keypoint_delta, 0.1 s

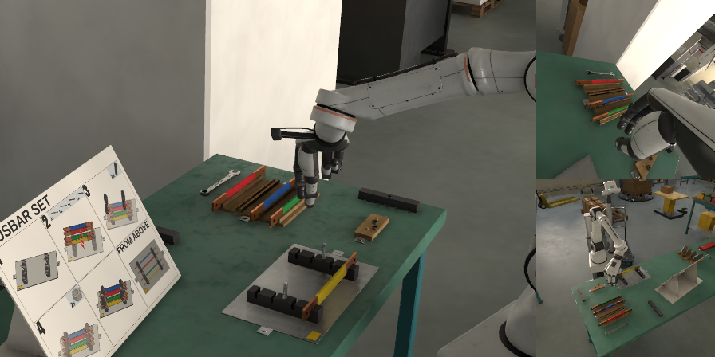R 122 808 1722, 1 100 6, -11 -6 99, 15, tips 21 49 177, 34 85 179, 9 84 178, -14 58 94, -30 56 85. Base. Camera 1772, 2 41 91, 100 -4 0

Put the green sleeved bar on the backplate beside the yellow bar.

R501500534500500500479499504t500500499i500500500m500501500r500500499l500500500 B500500500
